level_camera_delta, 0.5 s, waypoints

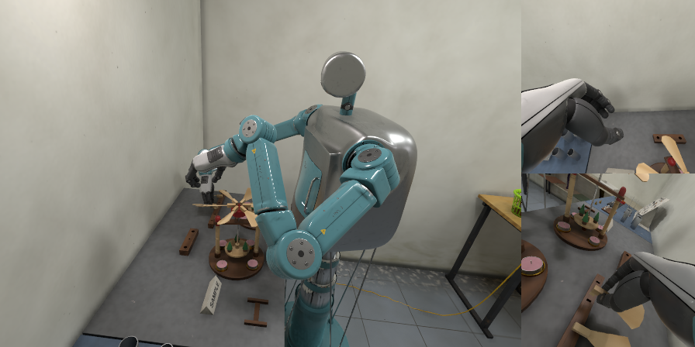R -179 701 1071, 23 97 -3, -13 0 -99, 0, tips 15 38 124, 16 58 125, 6 44 69. L -126 356 662, -16 88 44, 94 0 35, 31, tips 15 -23 125, 22 -69 125, 4 -70 125. Base. Camera 784, 3 44 90, 100 -7 0

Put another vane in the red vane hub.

R570410520499523500500t501509497i501491497m500500495 L500499500500500501501t500501500i500499500 B500500500
